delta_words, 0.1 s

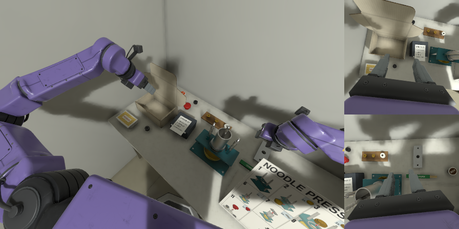R 360 448 236, 25 88 41, 85 1 -53, 39. L -112 370 441, 34 86 37, 74 0 -67, 64. Base. Camera 693, 0 79 62, 100 0 0

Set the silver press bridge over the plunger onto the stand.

R right 46 down 49 away 5 tipnear 1 cw 4 open 6 L right 0 tipaway 0 B500500500
